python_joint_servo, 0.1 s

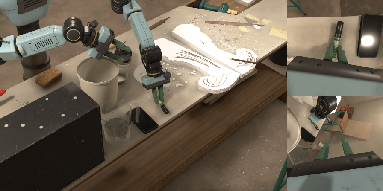R joints 78 14 -67 76 -111 49 -92, 619 79 1080, 50 67 -55, 23 51 83, 40. L joints 76 18 -107 36 -83 45 5, 670 228 783, 36 -10 -93, -27 -96 0, 15. Torso joints 278. Camera 1531 -655 1975, -53 49 -69, 67 75 1
right.servo_j([1.360, 0.237, -1.172, 1.321, -1.943, 0.861, -1.601])
right.gripper.move(0.040)
left.servo_j([1.320, 0.307, -1.859, 0.634, -1.455, 0.778, 0.079])
left.gripper.move(0.015)
torso.move(0.278)

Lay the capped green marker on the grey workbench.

left.servo_j([1.305, 0.296, -1.854, 0.610, -1.451, 0.770, 0.065])
left.gripper.move(0.000)
